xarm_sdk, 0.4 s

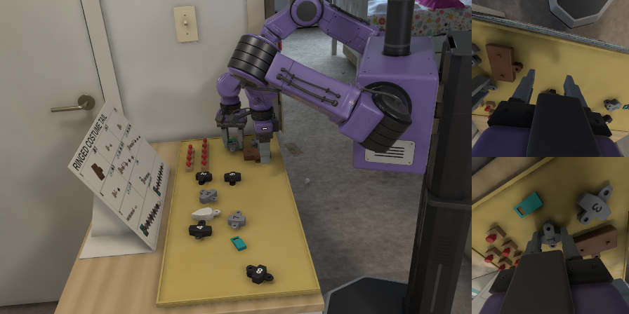R 547 -131 817, 0 0 -100, -99 -12 0, 41. L 401 0 861, 0 0 -100, -37 93 0, 60. Base. Camera 55 1128 1500, 32 -82 -48, -94 -32 -8
right.set_servo_cartesian([546.9, -131.1, 816.8, -179.9, 0.1, -82.9])
right.set_gripper_position(369)
left.set_servo_cartesian([401.2, -0.1, 861.1, 179.9, 0.2, -158.0])
left.set_gripper_position(544)
base.move(0.0, 0.0, 0.0)

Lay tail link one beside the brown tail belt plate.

right.set_servo_cartesian([542.9, -127.8, 860.1, -179.8, 0.1, -76.9])
right.set_gripper_position(253)
left.set_servo_cartesian([392.4, 84.3, 861.6, 179.9, 0.2, -158.0])
